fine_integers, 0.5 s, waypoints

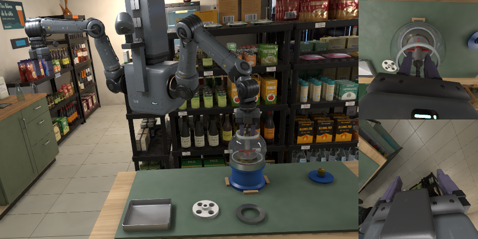R 428 -345 509, 0 0 -100, 0 -100 0, 94. L 211 621 230, -1 0 -100, -34 94 0, 32. Base. Camera 1256 967 716, -79 -51 -34, -52 85 -7
42849,-34542,50878,31415,8,19,9400,21057,62128,22952,5469,-30881,-2,3231,0,0,0

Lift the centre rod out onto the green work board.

42834,-34519,50875,31414,8,18,9400,21091,62172,22932,-10470,-29564,-16,3231,-3,5,-2
